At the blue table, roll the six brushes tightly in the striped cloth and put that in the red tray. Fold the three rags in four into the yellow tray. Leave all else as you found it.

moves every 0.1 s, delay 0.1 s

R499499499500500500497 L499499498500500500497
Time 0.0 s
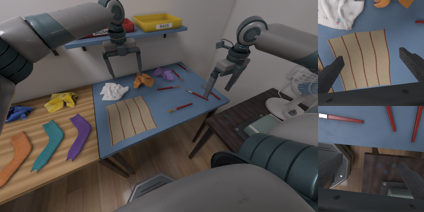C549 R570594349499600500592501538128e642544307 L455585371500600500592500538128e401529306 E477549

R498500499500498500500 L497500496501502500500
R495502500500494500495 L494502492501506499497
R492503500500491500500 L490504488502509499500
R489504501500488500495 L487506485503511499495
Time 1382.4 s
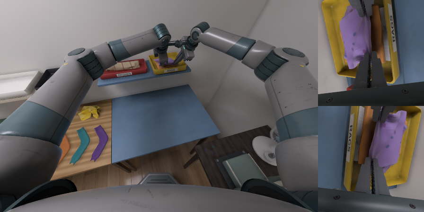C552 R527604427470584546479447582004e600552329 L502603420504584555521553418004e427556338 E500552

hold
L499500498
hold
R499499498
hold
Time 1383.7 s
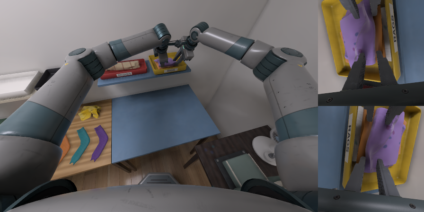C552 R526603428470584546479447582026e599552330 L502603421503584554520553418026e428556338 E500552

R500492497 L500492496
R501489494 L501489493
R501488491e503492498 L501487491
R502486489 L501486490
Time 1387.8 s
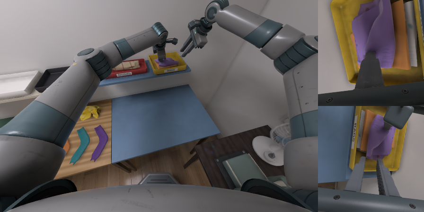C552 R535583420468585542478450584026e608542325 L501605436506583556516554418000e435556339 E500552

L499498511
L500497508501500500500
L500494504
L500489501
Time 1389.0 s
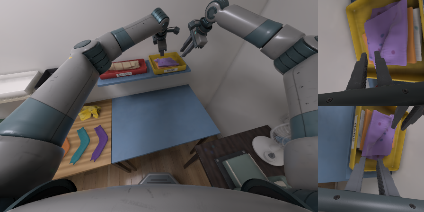C552 R535584420468585542478450584026e607542325 L501591434506582556516555418024e435548339 E500552

L499488483
hold
L499499497499500500500
hold
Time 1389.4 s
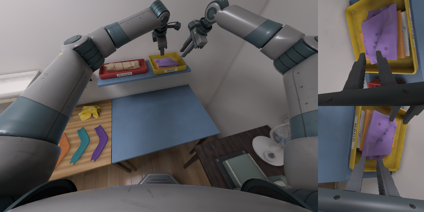C552 R535584420468585542478450584026e608542325 L501586428507583555517553417024e431546339 E500552

L499499498
L498499499500500500495
L496502503
L495505509501500500488
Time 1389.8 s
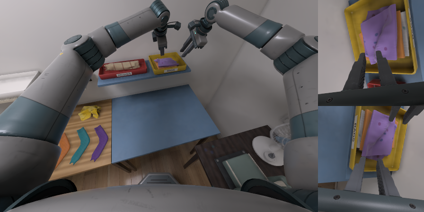C552 R535584420468585542478450584026e607542325 L501586428507584554516553417023e431546338 E500552

L493509515
L491511519502500500496
L490512521502500501500
L491512520503500501495
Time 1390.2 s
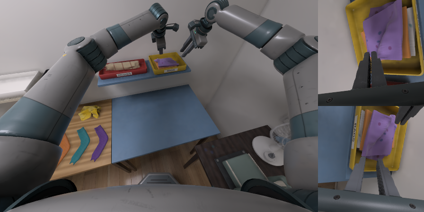C552 R535584420468585542478450584026e607542325 L500589433507583555516553417004e433547339 E500552

L493512516
L494513511
L495515506
L497517503
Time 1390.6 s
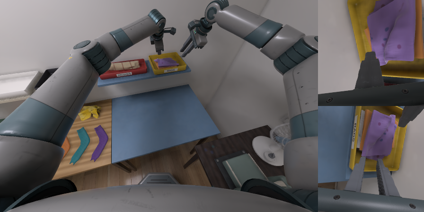C552 R535584420468585542478450584026e607542325 L497594440506582557516555418000e436550339 E500552

L498518501
L499518500
L499515499
L499511498
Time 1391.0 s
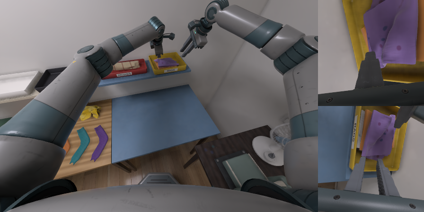C552 R535584420468585542478450584026e608542325 L497601441506582557516556418000e436554339 E500552

L499506495
L499503492
L500501487
L501500484499500499500e494501500
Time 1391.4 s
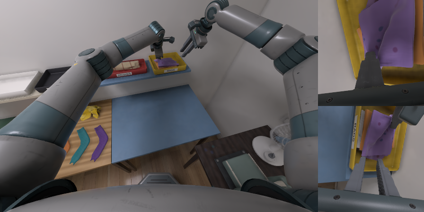C552 R535584420468585542478450584026e607542325 L497604441506582557516556419000e435556338 E500552

L502500481e494499501
L503499481498500499500
L502499481
L502499482
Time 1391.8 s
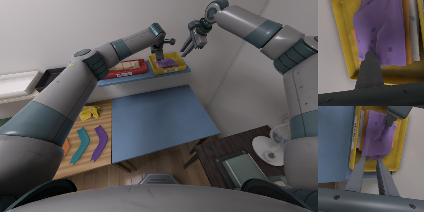C552 R535584420468585542478450584026e608542325 L498605435506582556516555418000e431556338 E500552

L502499483499500500500
L502499484
L501499484499500500500
L501499484499500500500
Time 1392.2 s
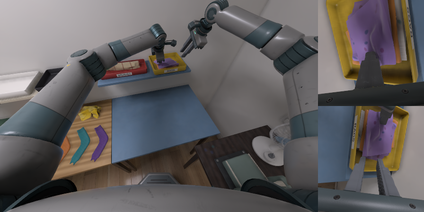C552 R535584420468585542478450584026e608542325 L499605429506583555516554417000e428557338 E500552

L501499484
L501499484
L501499484
L501498484
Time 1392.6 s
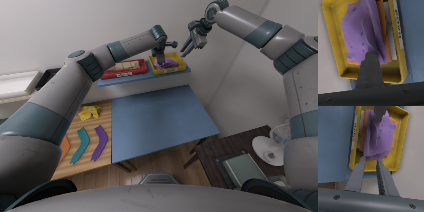C552 R535584420468585542478450584026e608542325 L500605424506583555516553417000e426558338 E500552

L501498486
L501498488
L501494490
L501489492
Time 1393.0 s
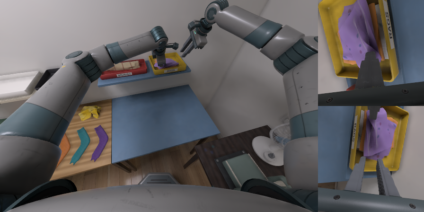C552 R535584420468585542478450584026e608542325 L500605419506583555516553417000e424558338 E500552

L500482493
L500477494499500500510
L500474494499500500508
L500473495499500500513
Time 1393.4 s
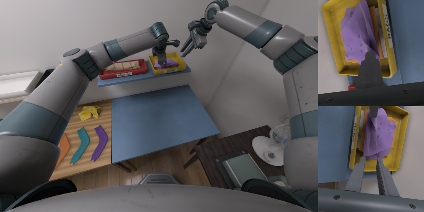C552 R535584420468585542478450584026e608542325 L501600417506584555516553417005e423555338 E500552

L500472495499500499500e505483500
L500472495498500499508e504482500
L500475496
L500480496498500500500
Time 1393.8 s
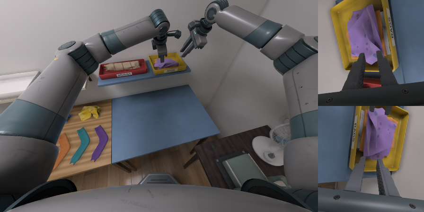C552 R535584420468585542478450584026e608542325 L501590416507584553517552416026e424549338 E500552

L499487497
hold
hold
hold
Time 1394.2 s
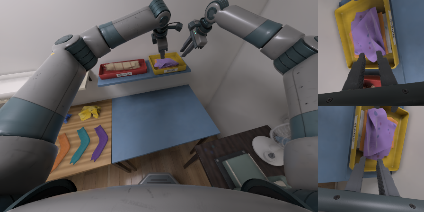C552 R535584420468585542478450584026e607542325 L501585415507585552517550415026e425545338 E500552

L494502502497499500505
L490506505494497501512
L485509508490496502500
L483510510489495503507
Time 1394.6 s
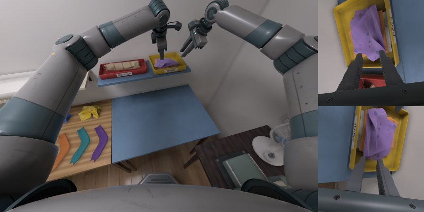C552 R535584420468585542478450584026e608542325 L500586416506587549518547414038e426545338 E500552

L481511510488495503500
L481512510488495503503
L483512509490496502500
L486512508492498501500
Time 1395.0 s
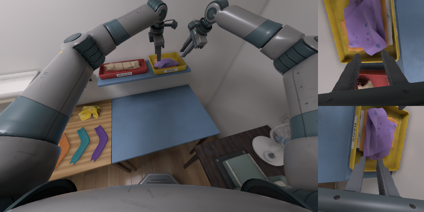C552 R535584420468585542478450584026e607542325 L494590421500594535521534409048e433544338 E500552

L489512507494499500500
L492513506495499500500
L494514505497499500500
L495515505498500500500
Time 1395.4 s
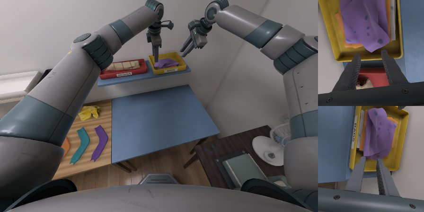C552 R535584420468585542478450584026e608542325 L490595424499597526523525406048e440545338 E500552

L495513503498500499500
L496510502
L497506500
hold
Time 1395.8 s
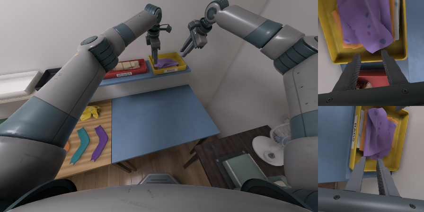C552 R535584420468585542478450584026e607542325 L489600426499597523524522405048e444546338 E500552

hold
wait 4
L499498497
hold
hold
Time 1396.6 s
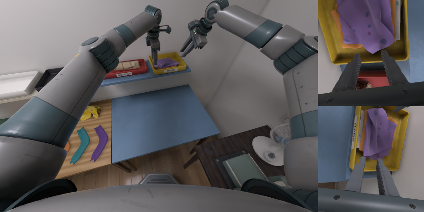C552 R535584420468585542478450584026e608542325 L489601426499597523524522405048e444547338 E500552

L498499497
hold
hold
L499505497
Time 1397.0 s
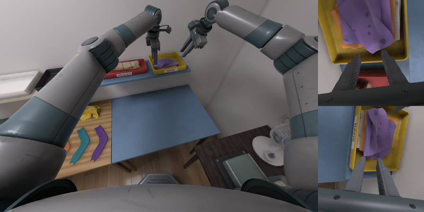C552 R535584420468585542478450584026e607542325 L489601426499597523524522405048e444547338 E500552

L499512497499500500500
L498518497
L498520497
L498519497499500499500
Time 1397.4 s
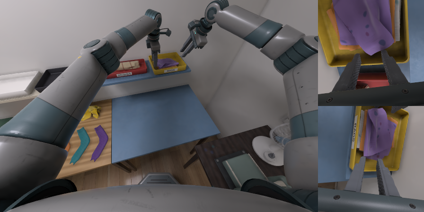C552 R535584420468585542478450584026e607542325 L489606426499598522524522405048e445549338 E500552

L498516498
hold
L499504497
hold
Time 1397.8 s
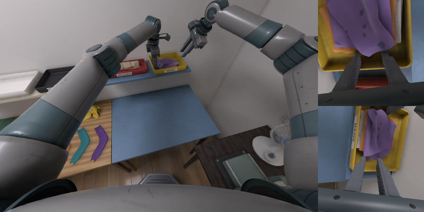C552 R535584420468585542478450584026e608542325 L488611426500598521524520405048e445553338 E500552

hold
hold
L498499497500500500491
L498499498
hold
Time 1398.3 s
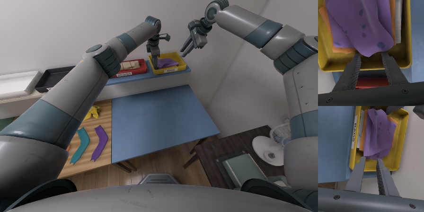C552 R535584420468585542478450584026e608542325 L488611426500598521524520405044e444553338 E500552

hold
hold
L498498498500500500490
hold
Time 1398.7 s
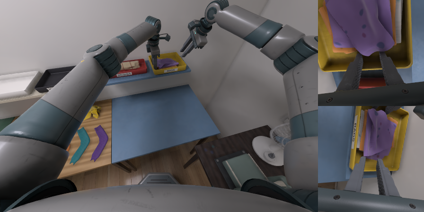C552 R535584420468585542478450584026e607542325 L488611426500598521524520405039e445553338 E500552

hold
hold
L499499498501500500490
L499499498501500500490
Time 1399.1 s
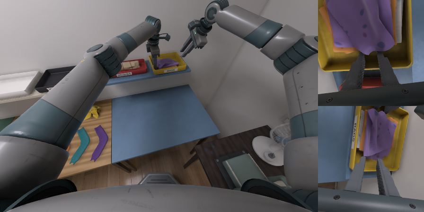C552 R535584420468585542478450584026e607542325 L488611427500598521524520405029e445552338 E500552

L498499498500500500500
hold
hold
hold
